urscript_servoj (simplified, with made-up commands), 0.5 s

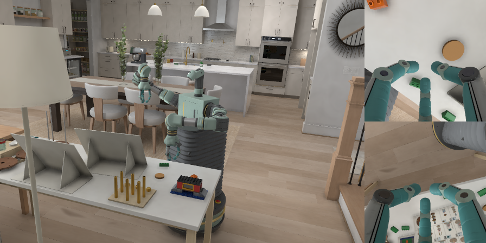R joints 127 56 -83 118 -110 146 119, 328 -274 344, 0 0 -100, 28 96 0, 18, tips 0 -17 147, 15 8 147, -15 8 147. L joints 99 48 -97 103 -119 107 40, 495 258 115, 0 0 -100, 94 33 0, 23, tips 0 19 147, 17 -10 147, -17 -10 147. Torso joints 205. Base. Camera 1527 1453 833, -65 -70 -29, -74 67 5
right: servoj([2.2236, 0.9817, -1.4480, 2.0637, -1.9171, 2.5402, 2.0729])
right: rq_move(223)
right: set_thumb([0.000, -0.017, 0.147])
right: set_index([0.015, 0.008, 0.147])
right: set_middle([-0.015, 0.008, 0.147])
left: servoj([1.7235, 0.8332, -1.6883, 1.7919, -2.0713, 1.8716, 0.6938])
left: rq_move(213)
left: set_thumb([0.000, 0.019, 0.147])
left: set_index([0.017, -0.010, 0.147])
left: set_middle([-0.017, -0.010, 0.147])
set_torso([0.205])
set_base([0.000, 0.000, 0.0000])

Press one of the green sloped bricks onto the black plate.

left: servoj([1.7493, 0.6433, -1.7406, 1.8019, -1.9956, 1.7773, 0.0213])
left: rq_move(212)
left: set_thumb([0.000, 0.020, 0.147])
left: set_middle([-0.018, -0.010, 0.147])
set_base([0.000, 0.000, -0.0005])
